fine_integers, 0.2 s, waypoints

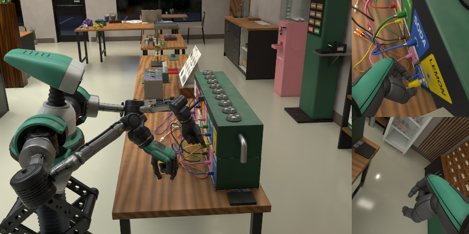R 475 -328 263, 1 0 -100, 99 -17 1, 14, tips 15 27 124, 15 67 125, 7 43 74, -10 40 66, -21 39 59. L 645 36 197, 49 -46 -74, 1 -85 53, 4, tips 14 -33 124, 16 -58 125, 6 -45 62, -10 -43 56, -22 -42 51. Base. Camera 469 -1383 875, 4 93 -36, 100 -5 -2
47490,-32842,26333,23982,20160,98,1356,1531,2657,12425,1479,6710,12505,656,4317,7371,-1025,4031,6583,-2102,3943,5949,64457,3625,19662,25089,2073,6574,376,1434,-3305,12373,1582,-5813,12502,645,-4548,6207,-1046,-4298,5563,-2219,-4189,5083,0,0,0

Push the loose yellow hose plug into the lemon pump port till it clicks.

47485,-32830,26338,23977,20158,107,1356,1510,2616,12415,1461,6664,12499,648,4284,7332,-1032,4018,6572,-2065,3949,5962,65120,4097,19720,25090,2078,6563,0,2020,-6163,11159,2140,-3098,11190,640,-4558,6213,-1064,-4315,5528,-2178,-4194,5095,-1,1,-1
